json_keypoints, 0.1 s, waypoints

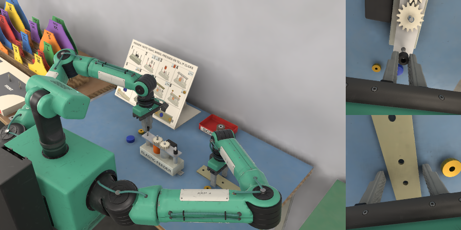R 516 -356 864, 0 0 -100, -99 17 0, 64. L 496 -14 992, 0 0 -100, -99 17 0, 17. Base. Camera -426 -755 1924, 67 44 -59, 55 -83 0
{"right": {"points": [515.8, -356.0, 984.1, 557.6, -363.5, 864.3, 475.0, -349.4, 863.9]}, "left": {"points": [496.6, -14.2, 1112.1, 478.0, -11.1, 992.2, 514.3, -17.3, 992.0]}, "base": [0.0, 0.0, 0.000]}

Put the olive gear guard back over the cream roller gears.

{"right": {"points": [515.4, -355.7, 983.3, 558.0, -363.2, 863.8, 475.3, -349.6, 862.8]}, "left": {"points": [496.2, -14.4, 1112.2, 480.2, -11.0, 992.2, 511.8, -16.9, 992.1]}, "base": [-0.2, 0.1, 0.000]}
